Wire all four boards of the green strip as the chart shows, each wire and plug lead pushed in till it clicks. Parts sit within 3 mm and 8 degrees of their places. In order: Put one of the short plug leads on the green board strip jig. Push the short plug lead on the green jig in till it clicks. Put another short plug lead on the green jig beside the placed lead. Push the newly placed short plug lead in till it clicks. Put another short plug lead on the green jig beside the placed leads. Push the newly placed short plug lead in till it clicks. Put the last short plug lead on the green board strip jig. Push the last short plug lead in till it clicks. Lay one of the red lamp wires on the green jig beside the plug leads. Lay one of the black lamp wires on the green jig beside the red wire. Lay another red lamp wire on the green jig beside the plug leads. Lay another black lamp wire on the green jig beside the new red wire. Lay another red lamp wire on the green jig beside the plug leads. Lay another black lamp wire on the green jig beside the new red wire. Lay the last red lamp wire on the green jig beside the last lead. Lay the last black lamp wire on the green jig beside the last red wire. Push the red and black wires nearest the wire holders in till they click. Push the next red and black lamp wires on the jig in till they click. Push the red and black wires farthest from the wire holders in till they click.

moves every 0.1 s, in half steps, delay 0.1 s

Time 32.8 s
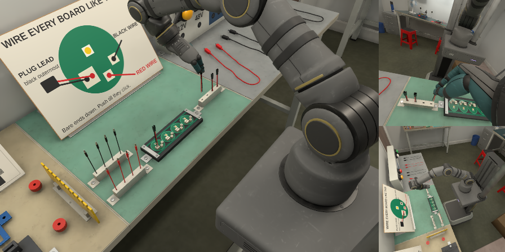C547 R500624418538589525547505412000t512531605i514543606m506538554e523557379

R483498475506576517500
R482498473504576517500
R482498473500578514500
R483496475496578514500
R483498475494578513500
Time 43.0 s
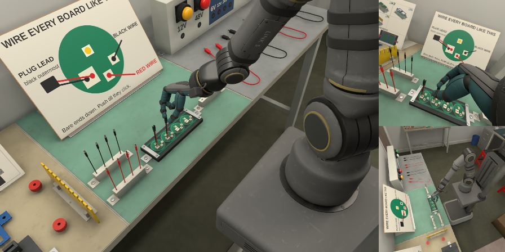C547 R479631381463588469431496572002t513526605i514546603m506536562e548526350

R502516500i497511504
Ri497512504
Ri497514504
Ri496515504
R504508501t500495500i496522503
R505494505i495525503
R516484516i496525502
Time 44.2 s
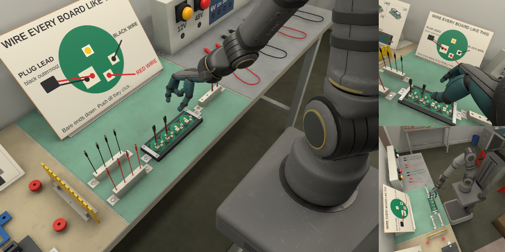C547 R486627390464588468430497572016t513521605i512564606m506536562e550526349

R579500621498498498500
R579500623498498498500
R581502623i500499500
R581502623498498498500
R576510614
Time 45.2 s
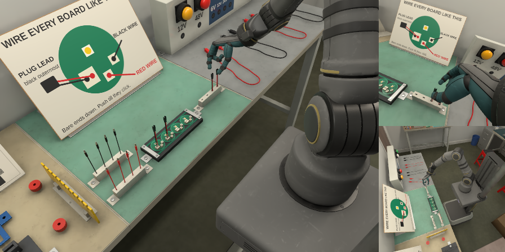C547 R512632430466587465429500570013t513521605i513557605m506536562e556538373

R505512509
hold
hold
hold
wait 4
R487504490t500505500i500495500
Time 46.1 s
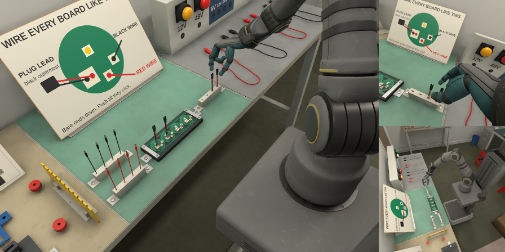C547 R513634432466588466429500570013t513521605i513557605m506536562e556540376

R476508482
R477508480t500505500i500494500
R484504487t500505500i501494500
R491502493t500505500i501494500
Rt500505500i501494500
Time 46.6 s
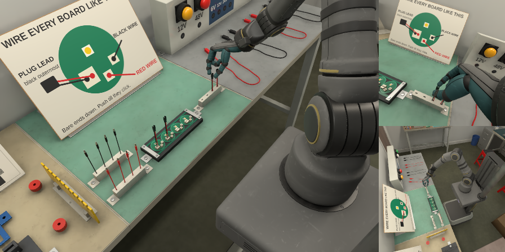C547 R510635429466588466429500570003t513528605i513550606m506536562e556539375

R498500500t499505500i500494500
Rt499505500i500494500
Rt500502499i500497499
Rt501505498i501494498
Rt501507497i501493497m500500497
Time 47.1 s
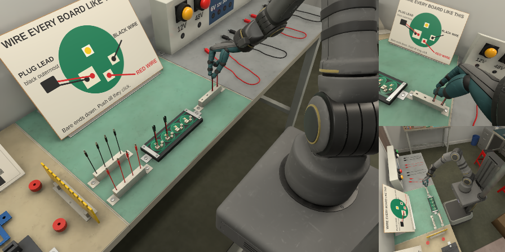C547 R510635429466588466429500570000t513531605i514546606m506536562e556539375

Rt501508498
R500500500i501493498
Rt501507498m500500497
hold
hold
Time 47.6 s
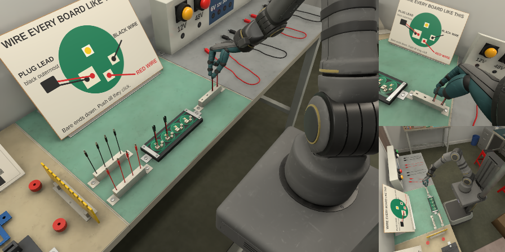C547 R510635429466588466429500570000t513532605i514545606m506536558e556539375

Rm500500498
hold
R500500500
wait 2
R500488500
R498476500
R498456500
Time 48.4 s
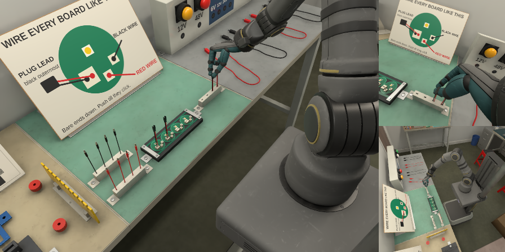C547 R510635429466588466429500570000t513532605i514545606m506536555e556539375

R496442497
R491440491
R485448482
R485466482
hold
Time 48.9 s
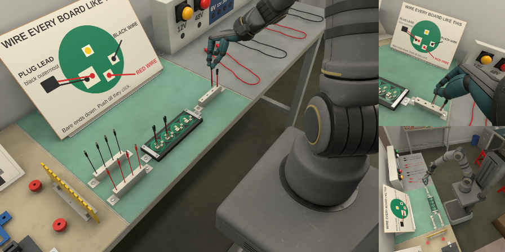C547 R508625427466588466429500570000t513532605i514545606m506536555e555535369

hold
hold
hold
R492500487
R482498471
R467498447502502502500
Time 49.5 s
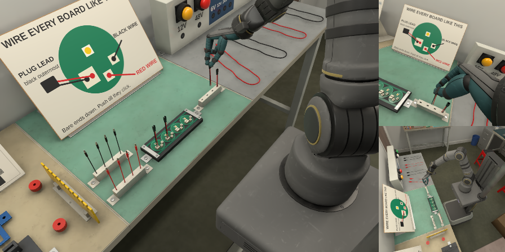C547 R507624426466588466429500570000t513532605i514545606m506536555e555533367

R454498427503502505500
R443500409503504505500
R437500396503502505500
R433500389503502505500
R433500389503502505500
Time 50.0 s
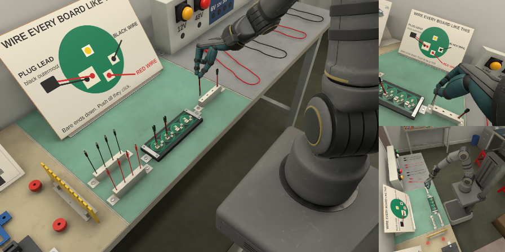C547 R498623413463587468430497571000t513532605i514545606m506536555e553529359

R437506396503502505500
R443516409
R454522429502502502500
R467524451
R480518471
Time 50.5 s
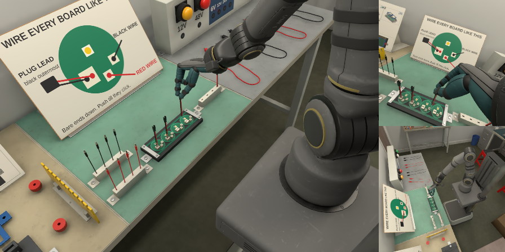C547 R486625394461587470431493572000t513532605i514545606m506536555e551526350

hold
hold
hold
hold
hold
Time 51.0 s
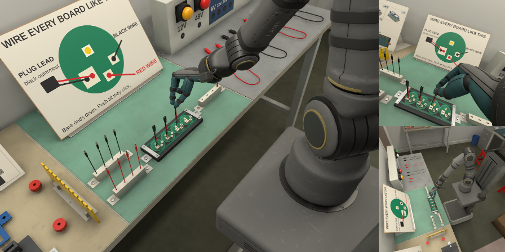C547 R484627390460587471431493572000t513532605i514545606m506536555e550526350

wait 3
R500508502
R498516502
R498520502
R498520502
R500518502
R500514500
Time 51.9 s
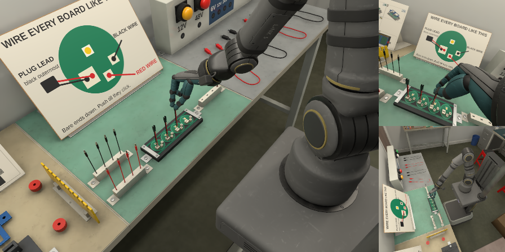C547 R484630390460587471431493572000t513532605i514545606m506536555e549527353

R500510502
hold
hold
hold
hold
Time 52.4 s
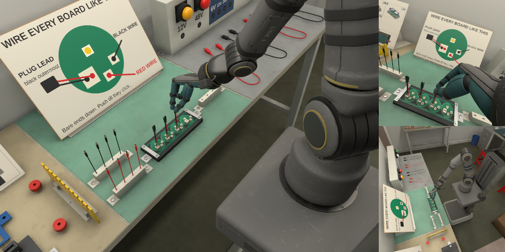C547 R483632390460587471431493572000t513532605i514545606m506536555e549528355

hold
hold
hold
R500502500
R500504500
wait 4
Rt500503499i501496499
Rt499500500i500499500
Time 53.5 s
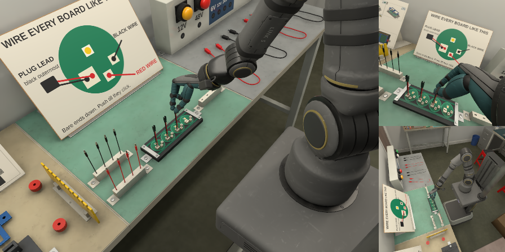C547 R484632390460587471431493572000t513532605i514545606m506536555e549528355

Rt500499500i500501500
Rt500498500i499502500
Rt501498500i500503500
Rt500498500i499505500
Rt500495499i498513500m500500503
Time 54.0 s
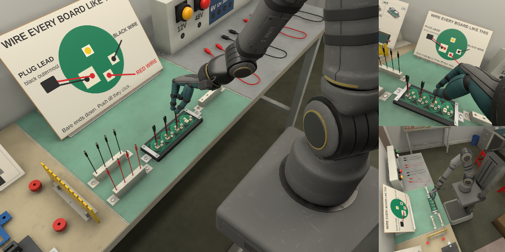C547 R484632390460587471431493572000t513529605i514545606m506536555e549528355

Rt500495499m500500505
Rt500498500i500505499m500500505
Ri500500499m499500504
Ri501497499
R500496502t500501500
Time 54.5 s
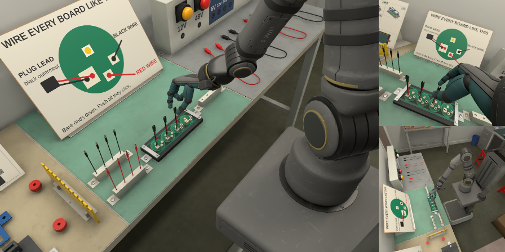C547 R484632390460587471431493572008t513525605i513554606m506536561e549528355

R502492500i500499500
R504486499
R509484493
R514484488
R514488486
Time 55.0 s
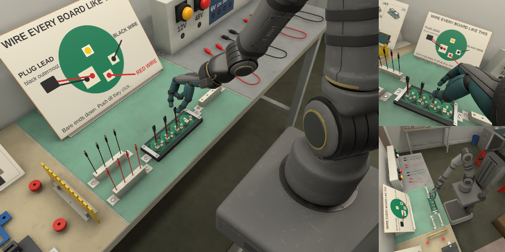C547 R484631389460587471431493572006t513526605i513553606m505536562e549527353

R512496490
R507502495
R504506499
R500510500
R500514502
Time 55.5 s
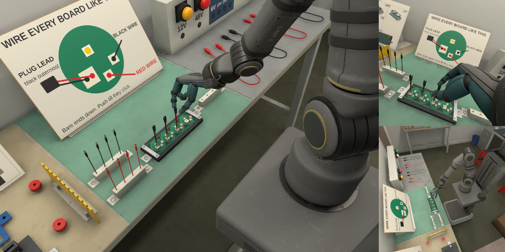C547 R486630388460587471431493572006t513526605i513553606m505536562e550526351

R498518502
R497522504
R498524502
Ri498504501
R498520500i498506502
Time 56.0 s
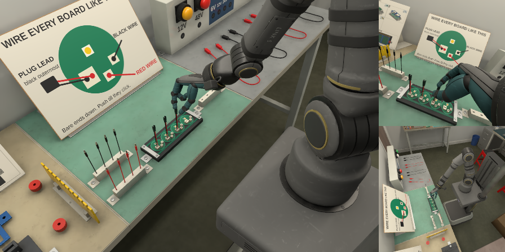C547 R486631388459587471431492572003t513526605i514548604m505536562e550527353

Ri497508502
Ri497509503
Ri497510503
Ri496512503
R502510500t500495500i496519503
R506496503i495521503
R509484509501492496500i495521502
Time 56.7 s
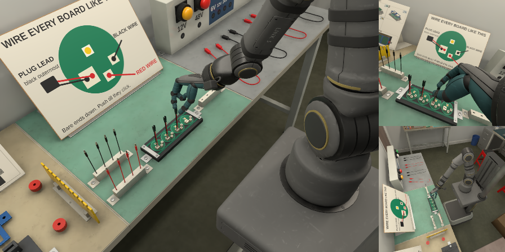C547 R486631388459587472431491572005t513526605i514549604m505536562e550527353

R509478522502480498500i496520501
R512476528506460503500i500502500
R516484531510444503500i502491499
R517492533512430504500i502489499
R517498533514424504500i501492499
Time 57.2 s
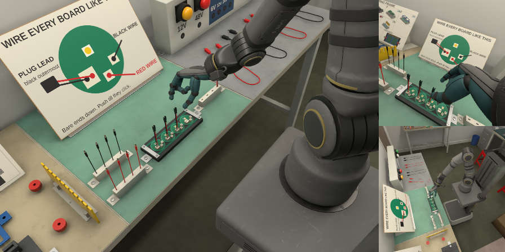C547 R487627391464588468421489560017t513521605i511566606m505536562e551527354

R517500533514422504500
R518502531513422506500
R518502531512422504500
R515502533514422500500
R515500533515422496500
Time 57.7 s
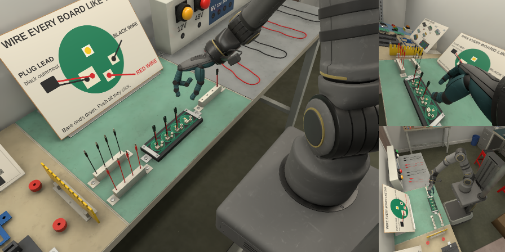C547 R491627397479590461402483513014t513521605i513558605m505536562e550534367

R515500533515422494500
R515500533515422492500
R515500533517422492500
R515500533517422492500
R516500531515420492500
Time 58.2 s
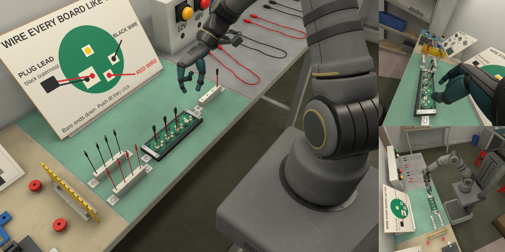C547 R495627403502594466409487461013t513521605i513558605m505536562e545542376

R516500531514422490500
R514500530512422488500
R514500530512422486500
R516500531510422485500
R516500531511422483500
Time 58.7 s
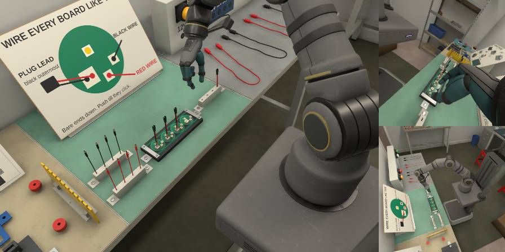C547 R498627410522596481441498419013t513521605i513558605m505536562e538550382

R516500529509422483500
R516500529509422483500
R516500529506422485500
R516500529504422484500
R516500527502422484500
